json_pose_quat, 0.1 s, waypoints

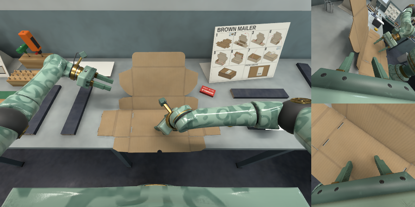R 413 -30 33, 38 31 -87, 75 -65 10, 65. L 551 213 145, -5 -88 -47, -95 -10 29, 54. Base. Head 0 55. Camera 126 0 600, 57 0 -82, 0 -100 0
{"right": {"position": [0.413, -0.030, 0.033], "rotation": [0.060, -0.873, -0.415, -0.248], "gripper": 0.065}, "left": {"position": [0.551, 0.213, 0.145], "rotation": [0.428, 0.686, -0.515, 0.286], "gripper": 0.054}, "base": [0.000, 0.000, 0.000], "head": [-0.001, 0.961]}

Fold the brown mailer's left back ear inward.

{"right": {"position": [0.422, -0.031, 0.036], "rotation": [0.061, -0.845, -0.495, -0.196]}, "left": {"position": [0.539, 0.221, 0.130], "rotation": [0.380, 0.682, -0.570, 0.256]}, "base": [-0.001, 0.000, 0.001]}
